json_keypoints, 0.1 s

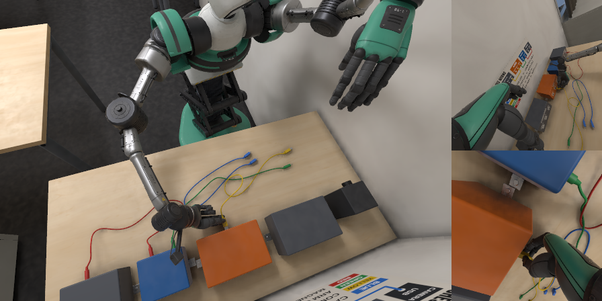R 676 -306 799, 35 89 -29, -18 -24 -95, 5, tips 18 54 119, 22 74 128, 4 74 126, -9 33 68, -20 33 62. L 595 -11 1219, 4 -7 -100, -61 79 -8, 96, tips 15 12 123, 21 -106 124, 4 -106 125, -13 -107 122, -28 -104 102. Base. Camera 740 -381 1516, -36 26 -90, 49 87 6
{"right": {"points": [634.0, -412.6, 833.2, 678.6, -302.8, 810.6, 674.0, -308.8, 786.4], "thumb": [18.1, 53.9, 118.7], "index": [22.1, 74.1, 127.7], "middle": [3.7, 74.4, 126.0], "ring": [-9.4, 33.0, 67.8], "little": [-19.7, 33.5, 62.3]}, "left": {"points": [589.9, -2.9, 1339.1, 559.2, 34.4, 1214.9, 630.5, -56.7, 1224.1], "thumb": [15.1, 12.0, 123.1], "index": [21.1, -105.7, 124.2], "middle": [4.0, -106.2, 125.3], "ring": [-12.5, -106.9, 121.5], "little": [-28.1, -104.4, 102.2]}, "base": [0.0, 0.0, 0.000]}

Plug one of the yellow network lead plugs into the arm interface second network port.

{"right": {"points": [638.1, -413.2, 833.9, 681.7, -304.0, 807.8, 677.6, -308.8, 788.8], "thumb": [19.1, 60.9, 114.9], "index": [21.3, 63.8, 126.1], "middle": [3.8, 72.9, 125.7], "ring": [-9.7, 32.9, 66.6], "little": [-19.0, 34.3, 62.7]}, "left": {"points": [589.8, -2.7, 1339.2, 559.1, 34.5, 1214.9, 630.4, -56.6, 1224.3]}, "base": [0.0, -0.1, 0.000]}
